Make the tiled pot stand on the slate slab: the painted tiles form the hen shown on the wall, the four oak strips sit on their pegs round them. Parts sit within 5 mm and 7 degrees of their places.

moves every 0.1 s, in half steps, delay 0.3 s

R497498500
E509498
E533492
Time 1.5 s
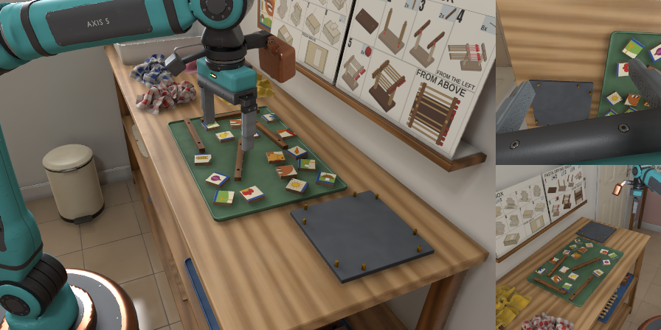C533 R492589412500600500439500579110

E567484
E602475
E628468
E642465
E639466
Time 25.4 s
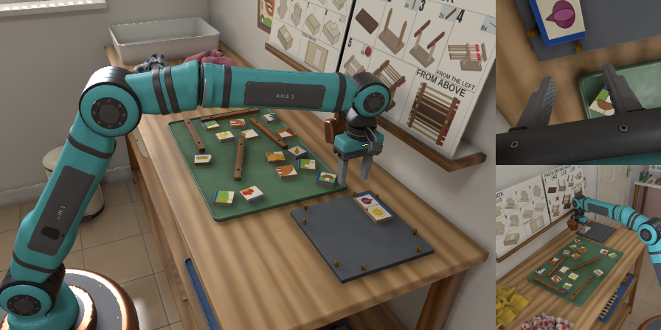C533 R564651470500600499407500463056

R424496659
R425496662502498501500
R425498661
R424498661
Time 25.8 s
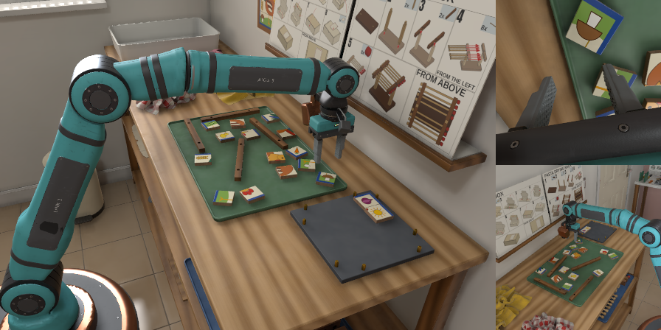C533 R554651492500600499408500462056

R424496661501498498500
R424496661
R423496661
R425496661502498501500
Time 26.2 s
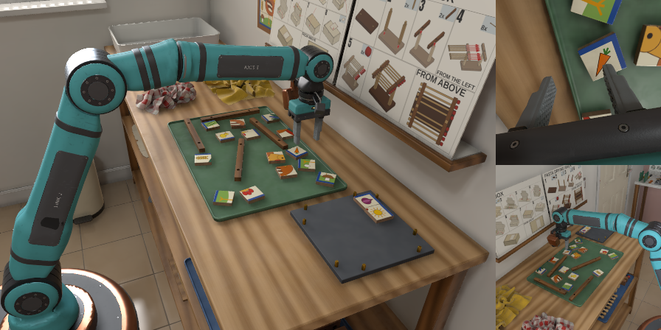C533 R543651518500600500408500461056

R426496658
R434490639502498501500
R443486617
R459496585
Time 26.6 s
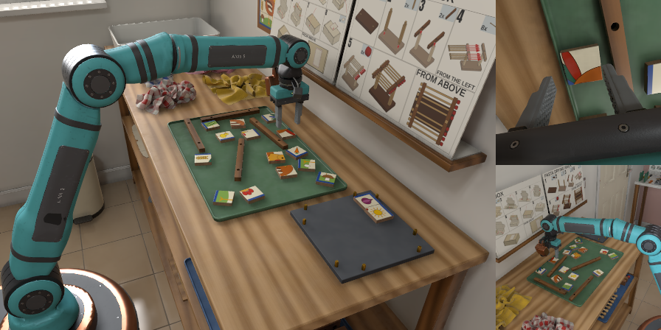C533 R531651543501600499408500461056

R471510555502498501500
R484516530
R493512512
R497504503500500500500
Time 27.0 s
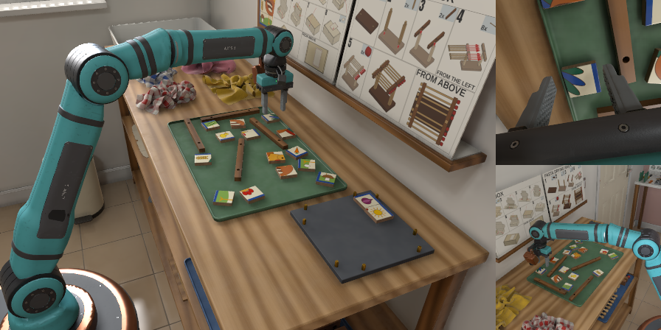C533 R521650564500600500408500460056

hold
hold
hold
hold
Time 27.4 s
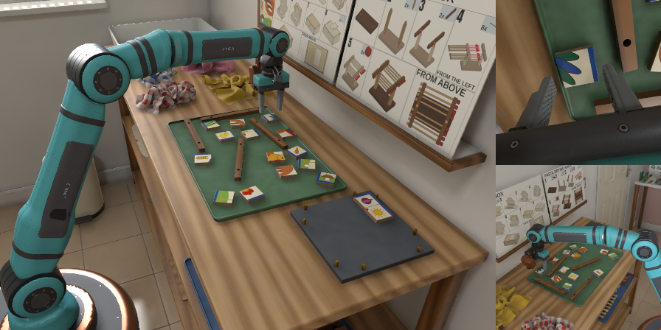C533 R520652568500600500409500459056

hold
R501498498
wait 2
R499514497
R500528496
R500534496
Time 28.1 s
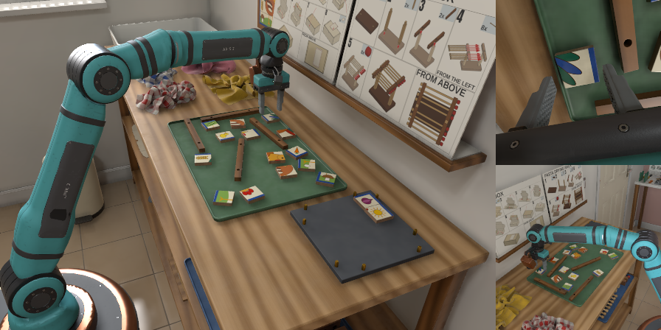C533 R520652568500600500409500459056

R501528498
hold
R498506499
hold
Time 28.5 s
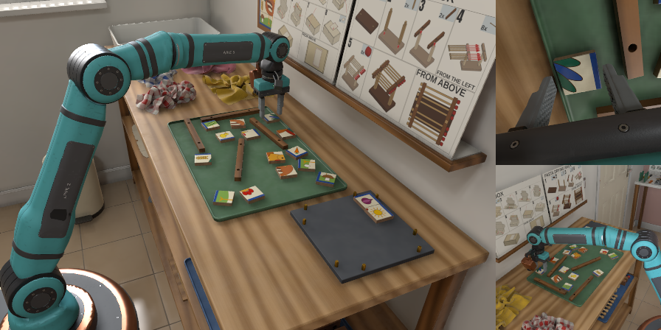C533 R520657567500600500409500459056

R498498499500500500490
hold
hold
hold
R499498497
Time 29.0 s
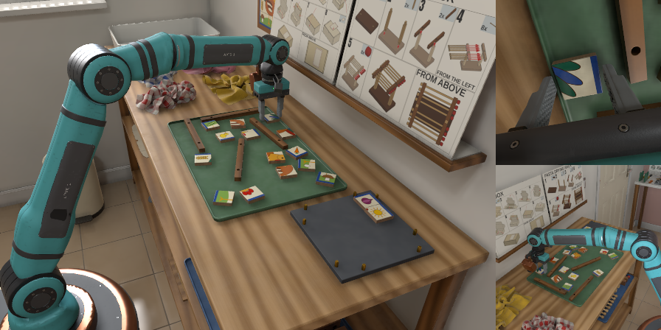C533 R520658567500600500409500459056

hold
R499494497
R498472499
R500448496
R504434482500506500500
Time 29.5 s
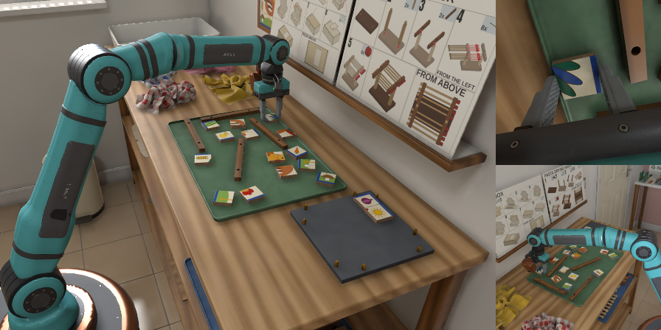C533 R520658567500600500409500459048

R512438459500514500500
R528470416500532500500
R542500374500548500500
R551516344500558500500
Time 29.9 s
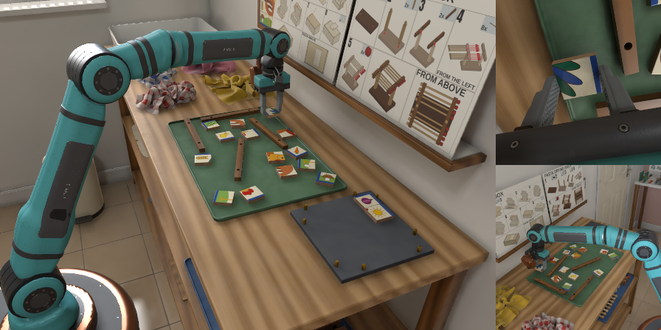C533 R520651566500600500408500460048

R555512333500562500500
R557504330500564500500
R558498332500564498500
R557496330500564498500
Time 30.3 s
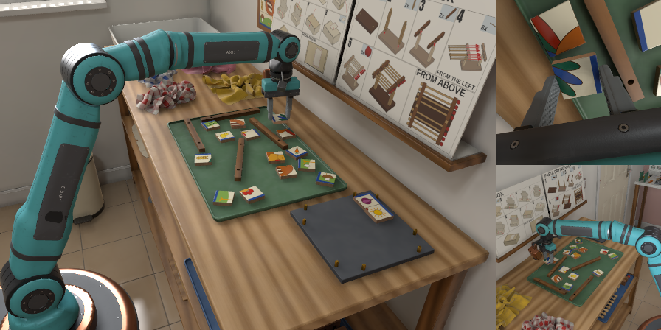C533 R527651547500600500401500484048

R558496330498564498500
R555496330498564500500
R556496330498564500500
R557498331500564500500
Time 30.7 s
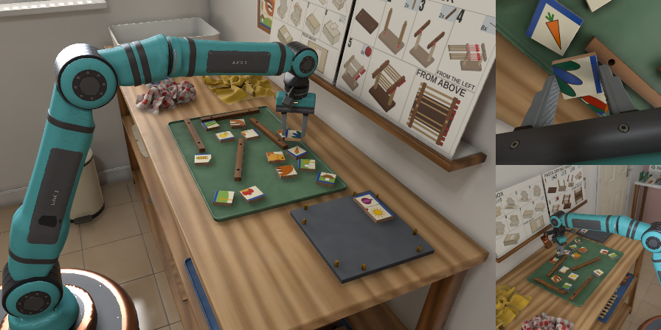C533 R536651521500600501402500519048

R556496331499564498500
R558496331499564498500
R556496332497564499500
R556496331497564500500
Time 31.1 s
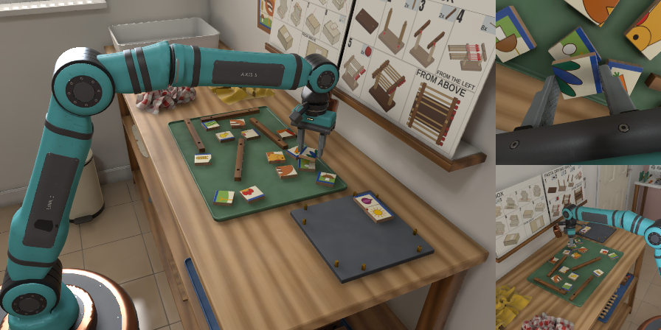C533 R546651494499600501415499552048

R555496335497562500500
R548496352498556499500
R543498375498546499500
R529498410498534499500
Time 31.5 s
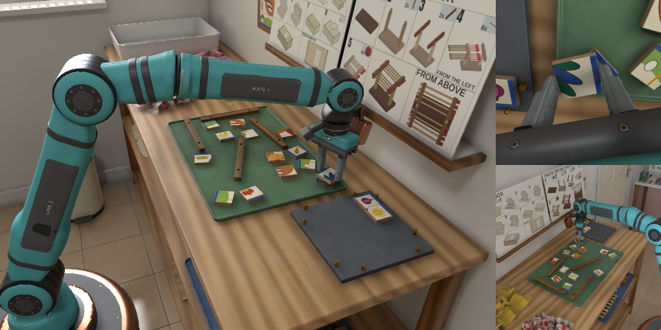C533 R555651467500600500438499579048

R520498440498522499500
R509500467
hold
hold
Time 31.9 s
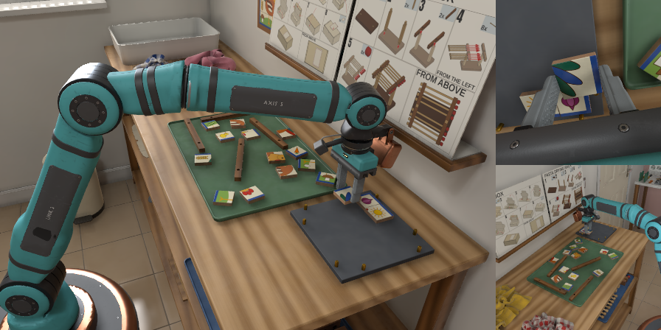C533 R562651448500600500460500592048

hold
hold
hold
hold
R497496503
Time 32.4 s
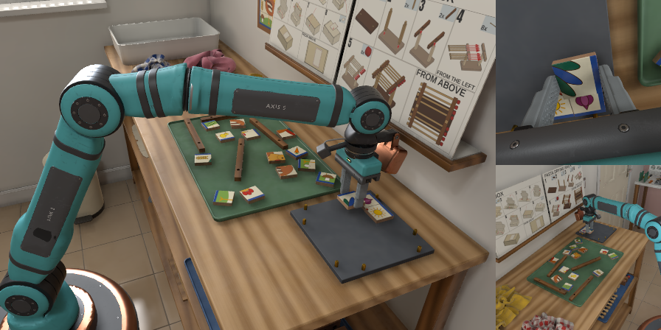C533 R563651445500600500463500593048

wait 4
R497508501500502500500
R497518501
R499524502
R501522503
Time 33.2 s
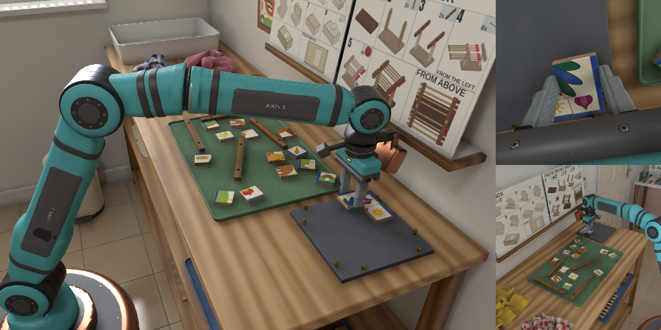C533 R563651445500600500463500593048

R501514503
R499508502
hold
R497498501501500498504
